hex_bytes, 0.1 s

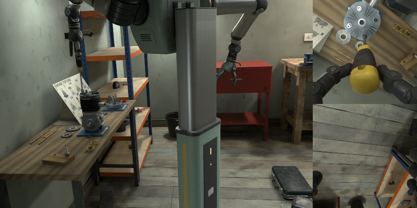R 419 394 1838, -23 96 13, -96 -21 -18, 117, tips 0 -68 145, 23 67 147, 0 67 147, -23 67 147. L -430 155 1566, 0 100 0, 38 0 -93, 27, tips 0 23 144, 23 -98 133, 0 -21 146, -23 -98 133. Base. Camera 596, -1 27 96, 100 5 0

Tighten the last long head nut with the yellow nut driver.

8008008008008008001118008008008008008008008008008008008008027F97F58167E7A93E728007EE7F180081E81680081D7E480081281A800800800
